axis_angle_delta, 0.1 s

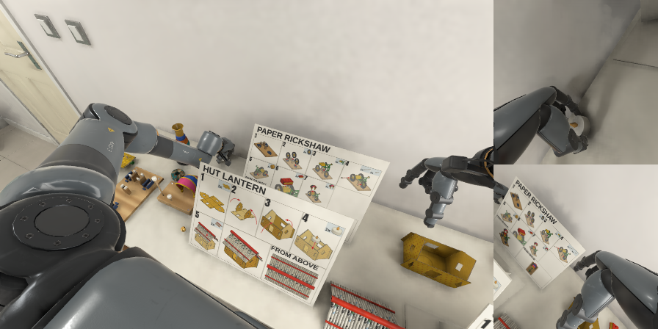R 499 -169 329, -20 -5 -98, 95 25 -20, 61, tips 17 -6 124, 28 99 125, 6 44 75, -13 40 67. L 638 439 21, 2 30 -95, -100 9 1, 23, tips 17 -19 123, 26 -72 125, 6 -44 75, -13 -40 66. Base. Head 29 49. Camera 119 38 709, 58 32 -75, 48 -88 0

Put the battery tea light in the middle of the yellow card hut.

right position: 0.0 0.0 0.0; gripper: 6.1; thumb: 0.0 0.1 0.0; index: 0.0 0.0 0.0; middle: 0.0 0.0 0.0; ring: 0.0 0.0 0.0
left position: 0.0 0.0 0.0; gripper: 1.7; thumb: 0.0 -0.4 0.0; index: 0.0 0.6 0.0; middle: 0.0 0.0 0.0; ring: 0.0 0.0 0.0
base: 0.0 0.0 0.0
head: -0.1 0.0
